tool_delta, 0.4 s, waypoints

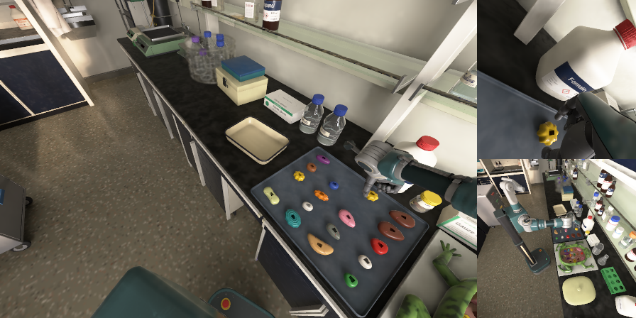R 479 568 333, 7 98 -21, 95 0 31, 31, tips 15 15 124, 15 78 126, 6 44 75, -10 40 66, -21 39 60. Base. Head 27 49. Camera 602, 0 76 65, 100 0 0

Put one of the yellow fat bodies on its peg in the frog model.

R503499513500501499493t500503500i500496500m500500499r500500499l501500500 B500500500
